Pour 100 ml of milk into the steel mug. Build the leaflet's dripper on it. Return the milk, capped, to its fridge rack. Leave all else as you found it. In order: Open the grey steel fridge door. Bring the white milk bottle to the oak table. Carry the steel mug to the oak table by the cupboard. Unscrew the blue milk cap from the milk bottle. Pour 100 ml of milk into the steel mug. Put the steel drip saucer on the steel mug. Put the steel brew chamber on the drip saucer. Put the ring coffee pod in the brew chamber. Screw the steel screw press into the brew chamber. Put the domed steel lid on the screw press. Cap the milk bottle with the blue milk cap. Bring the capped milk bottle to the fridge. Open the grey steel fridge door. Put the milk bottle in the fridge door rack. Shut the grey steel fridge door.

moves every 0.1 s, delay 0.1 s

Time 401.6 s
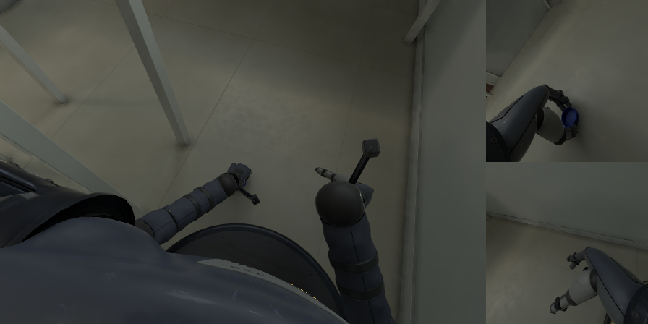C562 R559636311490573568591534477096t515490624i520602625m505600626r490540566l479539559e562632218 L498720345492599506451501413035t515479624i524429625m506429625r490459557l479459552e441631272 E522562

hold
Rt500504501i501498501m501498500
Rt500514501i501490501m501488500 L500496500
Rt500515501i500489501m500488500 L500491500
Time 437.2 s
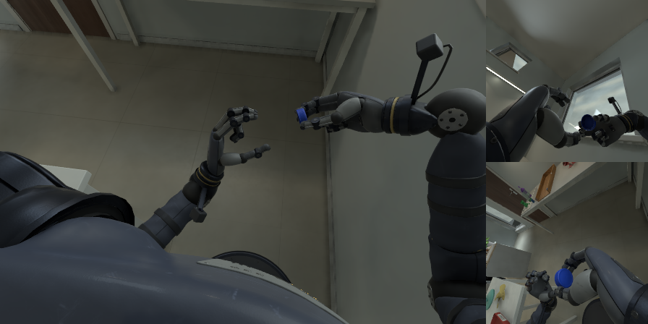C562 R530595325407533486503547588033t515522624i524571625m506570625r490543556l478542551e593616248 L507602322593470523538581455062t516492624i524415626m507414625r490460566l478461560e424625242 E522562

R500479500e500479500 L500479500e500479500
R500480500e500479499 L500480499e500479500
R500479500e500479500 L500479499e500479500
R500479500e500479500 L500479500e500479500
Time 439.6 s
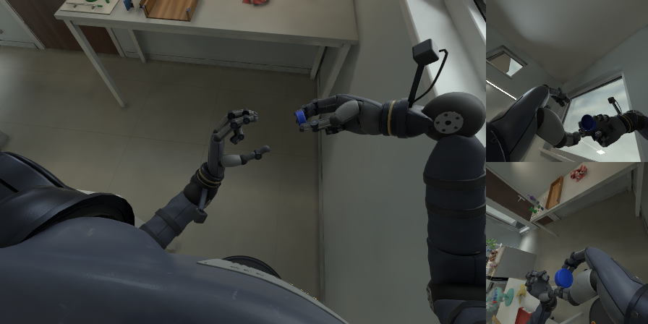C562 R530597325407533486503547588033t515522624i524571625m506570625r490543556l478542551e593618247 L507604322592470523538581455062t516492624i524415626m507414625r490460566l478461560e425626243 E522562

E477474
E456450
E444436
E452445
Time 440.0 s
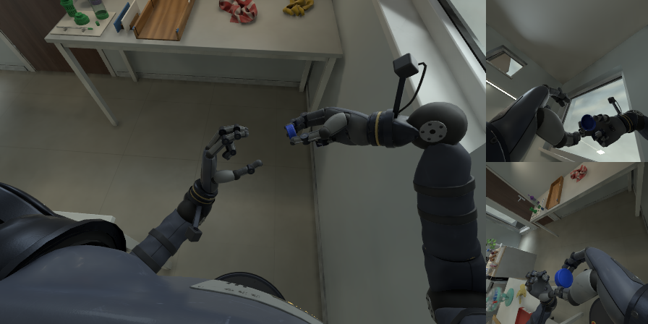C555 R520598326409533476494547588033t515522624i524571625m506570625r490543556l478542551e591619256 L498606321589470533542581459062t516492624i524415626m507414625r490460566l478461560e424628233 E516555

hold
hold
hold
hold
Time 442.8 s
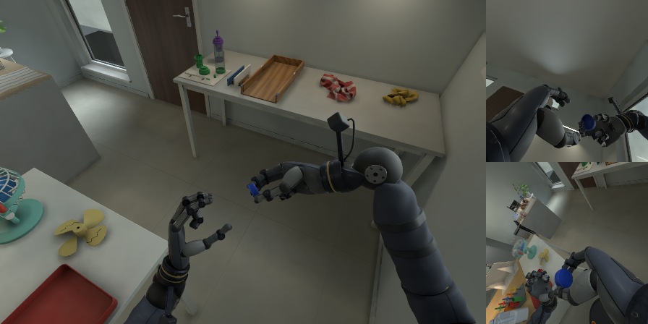C546 R508601326413533464482547586033t516522624i524571625m506570625r490543556l478542551e585622268 L486608317584470545548581465062t516492624i524415626m507414625r490460566l478461560e425631218 E508546

B500500583
B500500585
R500499499 B500500586
B500500587
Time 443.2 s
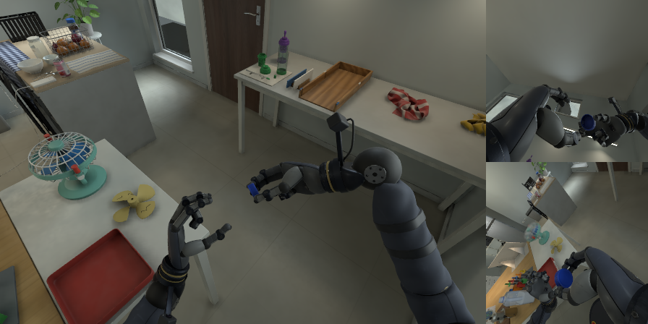C546 R507601326413533464482547586033t516522624i524571625m506570625r490543556l478542551e585622269 L486608317584470545548581465062t516492624i524415626m507414625r490460566l478461560e425631218 E508546

B500500588
B500500589
B500500588
B500500588
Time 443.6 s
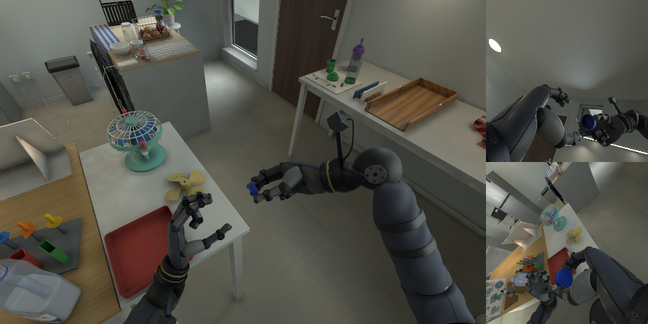C546 R507601326413533464482547586033t516522624i524571625m506570625r490543556l478542551e585622269 L486608317584470545548581465062t516492624i524415626m507414625r490460566l478461560e425631218 E508546

B500500587
B500500587
B500500585
Rt501528491 B500500584
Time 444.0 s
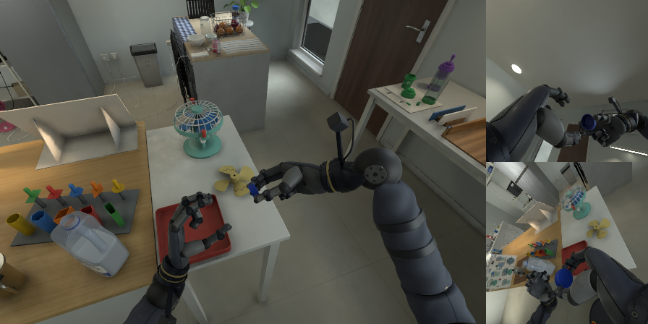C546 R507601326413533464482547586033t516522624i524571625m506570625r490543556l478542551e587622266 L486608317584470545548581465062t516492624i524415626m507414625r490460566l478461560e425631220 E508546

B500500582
B500500580
B500500577
B500500575
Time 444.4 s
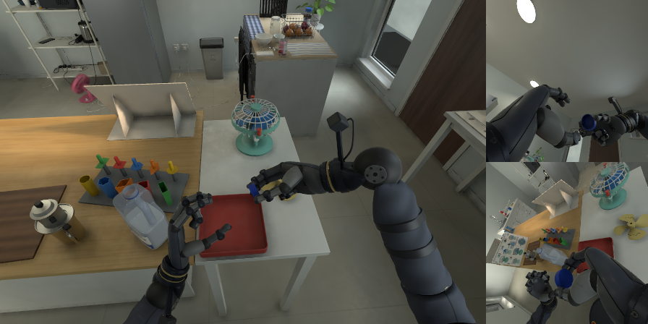C546 R507601326413533464482547586033t514522624i524570625m506570625r490543556l478542551e585622268 L486608317584470545548581465062t516492624i524415626m507414625r490460566l478461560e425631218 E508546

B500500572
B500500569
B500500565
Rt504529491 B500500561
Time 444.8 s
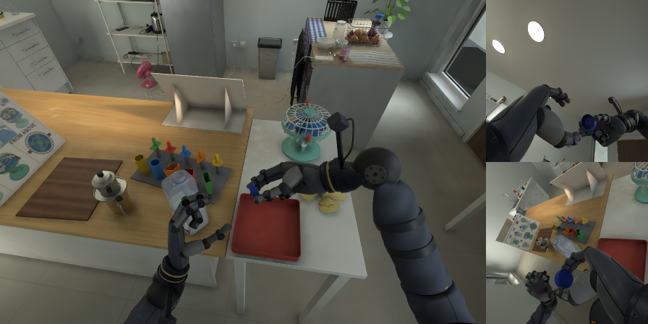C546 R507601326413533464482547586033t514522624i524570625m506570625r490543556l478542551e586622268 L486608317584470545548581465062t516492624i524415626m507414625r490460566l478461560e425631218 E508546

B500500558
L501499500 B500500554
R501500500 B500500550
B500500545
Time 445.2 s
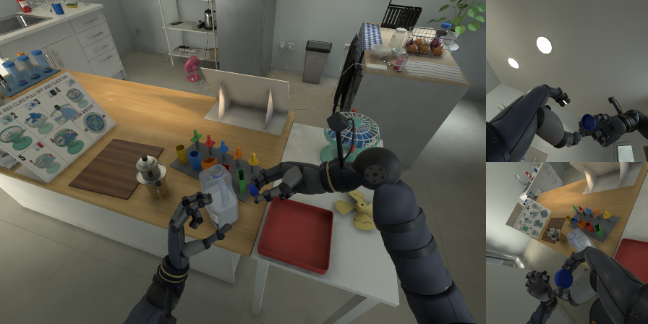C546 R507601326413533464482547586033t515522624i524570625m506570625r490543556l478542551e586622267 L486608318584470545548581465062t516492624i524415626m507414625r490460566l478461560e425631219 E508546

B500500540
B500500536
B500500531
B500500526
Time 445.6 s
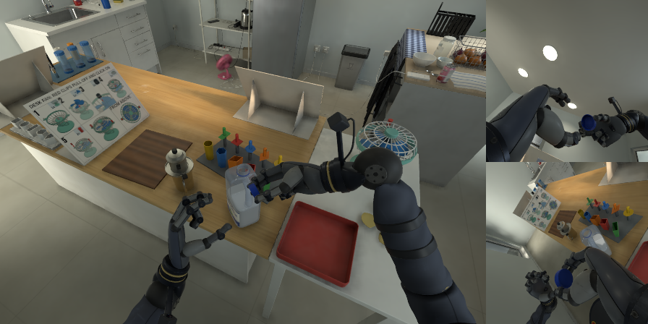C546 R508601326413533464482547586033t515522624i524570625m506570625r490543556l478542551e586622267 L486608318584470545548581465062t516492624i524415626m507414625r490460566l478461560e425631219 E508546

B500500521
L501500500 B500500516
R501500499 B500500511
B500500506
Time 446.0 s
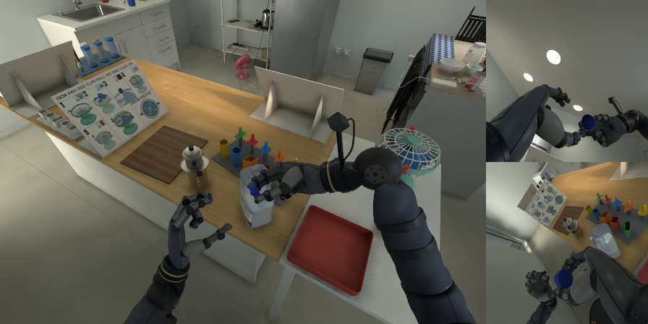C546 R508601326413533464482547586033t515522624i524570625m506570625r490543556l478542551e587622266 L486608318584470545548581465062t516492624i524415626m507414625r490460566l478461560e426631220 E508546

R501500500
hold
hold
hold
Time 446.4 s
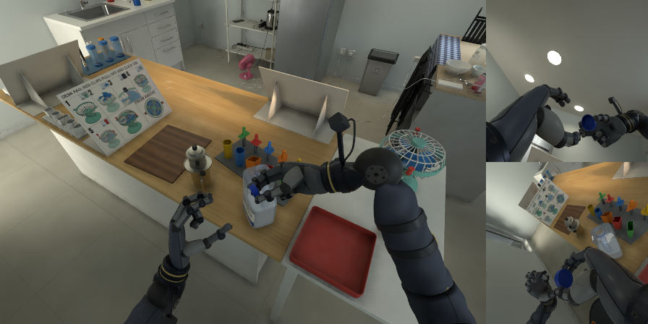C546 R508601326413533464482547586033t515522624i524570625m506570625r490543556l478542551e587622266 L486608318584470545548581465062t516492624i524415626m507414625r490460566l478461560e425631220 E508546

Le492499504
Le477497513
Le467494520
Le466493524
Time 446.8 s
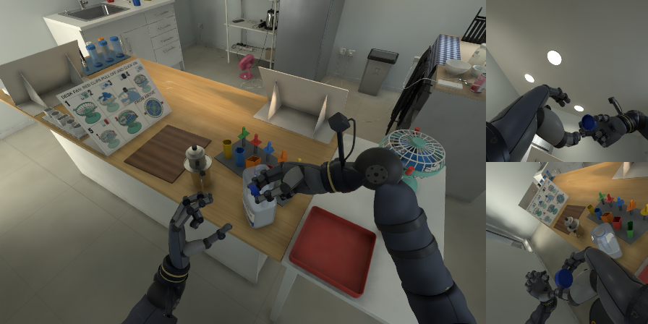C546 R508601326413533464482547586033t515522624i524570625m506570625r490543556l478542551e587622266 L486608318584470545548581465062t516492624i524415626m507414625r490460566l478461560e417630225 E508546

Lt499500500e468492526
Le469490528
Le472489530
Le474488532
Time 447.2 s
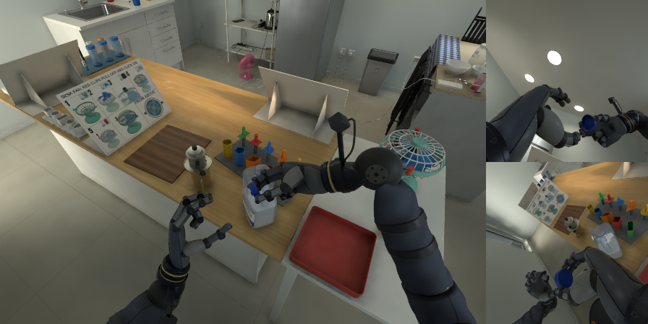C546 R508601326413533464482547586033t515522624i524570625m506570625r490543556l478542551e587622266 L486608318584470545548581465062t515492624i524415626m507414625r490460566l478461560e404625236 E508546

Le477487533
Le479485534
Le482485535
Le487487530
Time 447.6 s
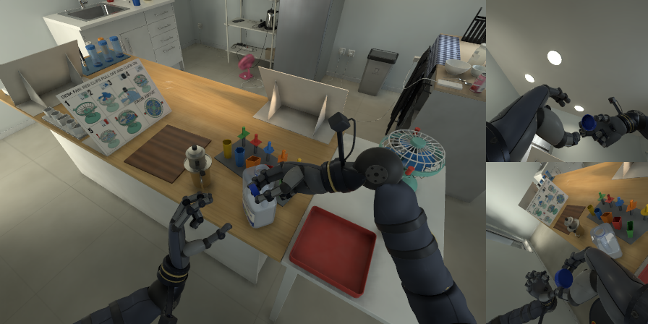C546 R508601326413533464482547586033t515522624i524570625m506570625r490543556l478542551e587622266 L486608318584470545548581465062t515492624i524415626m507414625r490460566l478461560e395619251 E508546

hold
hold
hold
hold
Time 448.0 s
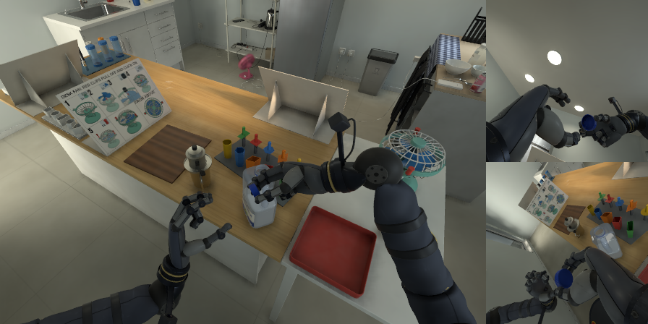C546 R508601326413533464482547586033t515522624i524570625m506570625r490543556l478542551e587622266 L486608318584470545548581465062t515492624i524415626m507414625r490460566l478461560e393618254 E508546

Lt500502501i499496501m499499500r500500502
Lt500509501i498489501m499493501r500503513l501503507
Lt500515500i498487500m498486501r498486542l501499528
Lt500516498i498488498m498483499r497451553l497473546
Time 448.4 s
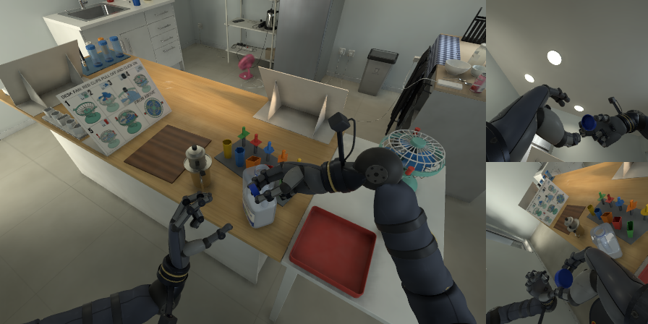C546 R508601326413533464482547586033t515522624i524570625m506570625r490543556l478542551e587622266 L486608318584470545548581465075t515498625i523406627m506410626r490463576l479463565e393618254 E508546

Li499490498m498487499r497437537l492443537
Lm499493499r499451512l493443514
Lr500477499l496463494
Lr500490498l500488495
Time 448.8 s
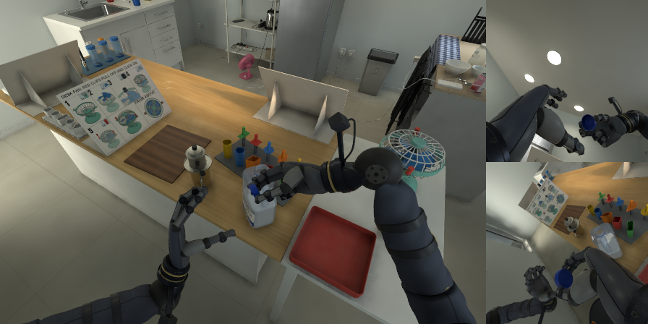C546 R508601326413533464482547586033t515522624i524570625m506570625r490543556l478542551e587622266 L486608318584470545548581465096t515511623i522394624m504394625r487399623l472406607e393618255 E508546

Ll500493496
R501500502501498499500 L500502503498500500500t500491501i499509501m500507500r500506500l500503501
R502499509505492496500 L500509510493501500500m500511500r500511500
R504498515508487494500 L499514516489502500500t500492501i500507501m500505500r500505500
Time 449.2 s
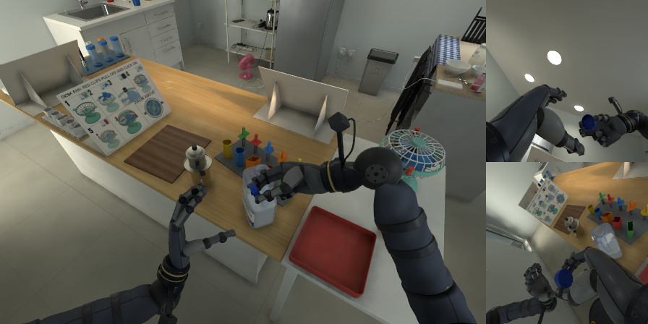C546 R508601327414535462480546586033t515522624i524570625m506570625r490543556l478542551e587620269 L486609319584471546548580463092t515506624i521400625m504398625r487398622l473404606e394618255 E508546

R504498517508485493500 L499516519488503500500t500498500i500501500r500504500
R504499517508485492500 L499516520488502500500t500499500i500502500m500502500
R504498516509486492500 L499516519488502500500
R504497515509486493500 L499515518488502500500e499498506
